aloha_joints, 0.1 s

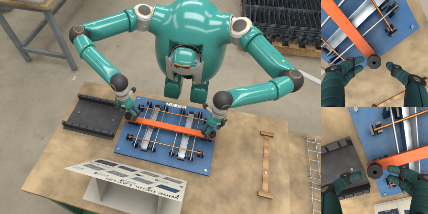R joints 92 67 -84 109 -87 77 166, 443 -212 80, 1 -1 -100, 26 97 0, 52, tips 0 -35 132, 12 34 134, -12 34 134. L joints 77 63 -60 108 -92 92 -160, 443 203 96, 0 -1 -100, -75 66 -1, 51, tips 0 35 145, 12 -32 146, -12 -34 146. Torso joints 476. Base. Camera 1001 147 1045, -54 -18 -82, -26 96 -4
[1.346, 1.095, -1.051, 1.893, -1.608, 1.604, -2.792, 0.41, 0.000, 0.035, 0.145, 0.012, -0.032, 0.146, -0.012, -0.034, 0.146, 1.612, 1.170, -1.468, 1.904, -1.510, 1.347, 2.899, 0.41, 0.000, -0.035, 0.132, 0.012, 0.034, 0.134, -0.012, 0.034, 0.134, 0.476, 0.000, 0.000, 0.000]

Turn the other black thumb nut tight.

[1.374, 1.149, -1.014, 1.926, -1.547, 1.645, -2.794, 0.45, 0.000, 0.037, 0.145, 0.012, -0.035, 0.146, -0.012, -0.036, 0.147, 1.647, 1.231, -1.437, 1.943, -1.459, 1.394, 2.884, 0.44, 0.000, -0.037, 0.133, 0.012, 0.036, 0.136, -0.012, 0.037, 0.136, 0.477, 0.000, 0.000, 0.000]
